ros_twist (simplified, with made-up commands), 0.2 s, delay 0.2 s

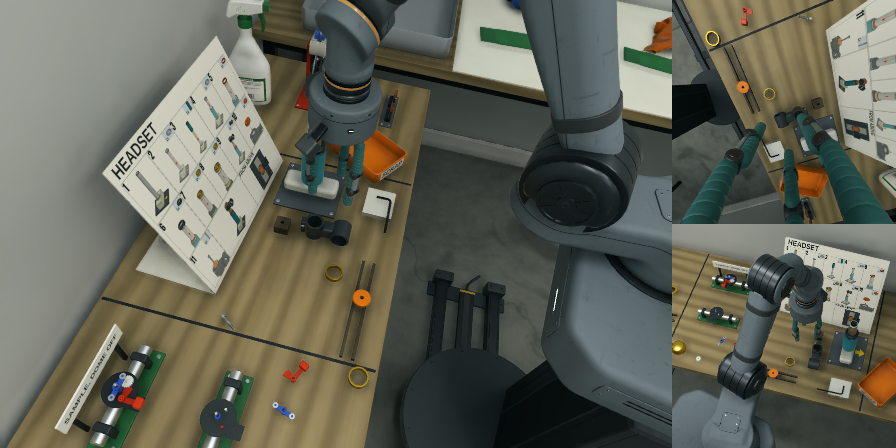R 513 -4 210, 0 -1 -100, 82 57 0, 57. Base. Camera 341 475 792, 19 -56 -81, -90 -42 8

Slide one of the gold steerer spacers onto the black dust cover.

twist: {linear: {x: -0.128, y: 0.163, z: -0.099}, angular: {x: -0.02, y: -0.02, z: -0.12}}
gripper: {position: 0.057}
cmd_vel: {linear: {x: 0.000, y: 0.000}, angular: {z: 0.00}}
